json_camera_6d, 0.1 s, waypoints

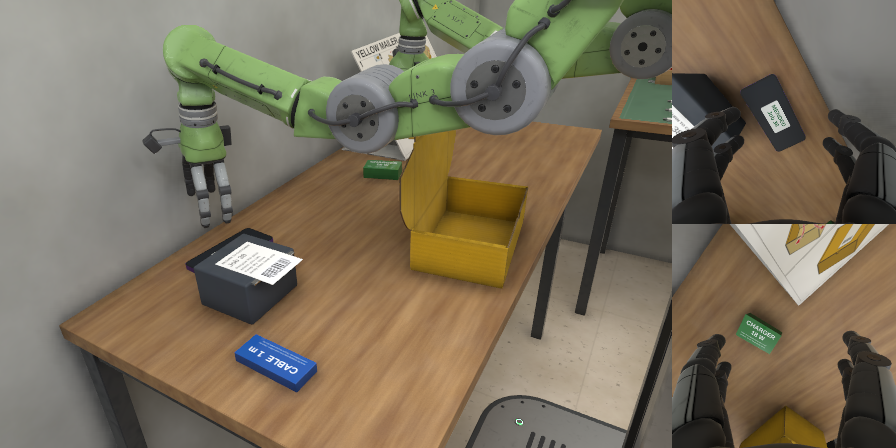R 163 -254 1216, -2 85 53, 96 -14 26, 126, tips 18 -74 147, 18 74 147, -18 74 147, -18 -74 147. L -226 -40 916, -3 85 53, -42 -49 76, 98, tips 19 57 147, 18 -57 147, -18 -57 147, -18 57 147. Base. Camera 512, -5 -87 -48
{"right": {"position": [0.163, -0.254, 1.216], "rotation": [-0.292, -0.510, 0.809, 0.956, -0.139, 0.258], "gripper": 0.126, "thumb": [0.018, -0.074, 0.147], "index": [0.018, 0.074, 0.147], "middle": [-0.018, 0.074, 0.147], "ring": [-0.018, -0.074, 0.147]}, "left": {"position": [-0.226, -0.040, 0.916], "rotation": [-0.907, 0.196, -0.373, -0.419, -0.491, 0.763], "gripper": 0.098, "thumb": [0.019, 0.057, 0.147], "index": [0.018, -0.057, 0.147], "middle": [-0.018, -0.057, 0.147], "ring": [-0.018, 0.057, 0.147]}, "base": [0.000, 0.000, 0.000]}

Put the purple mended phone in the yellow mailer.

{"right": {"position": [0.162, -0.254, 1.217], "rotation": [-0.301, -0.509, 0.807, 0.953, -0.144, 0.265], "gripper": 0.126, "thumb": [0.018, -0.074, 0.147], "index": [0.018, 0.074, 0.147], "middle": [-0.018, 0.074, 0.147], "ring": [-0.018, -0.074, 0.147]}, "left": {"position": [-0.187, -0.023, 0.952], "rotation": [-0.658, 0.388, -0.645, -0.752, -0.295, 0.590], "gripper": 0.098, "thumb": [0.018, 0.058, 0.147], "index": [0.018, -0.055, 0.147], "middle": [-0.018, -0.055, 0.147], "ring": [-0.018, 0.055, 0.147]}, "base": [0.000, 0.000, 0.000]}
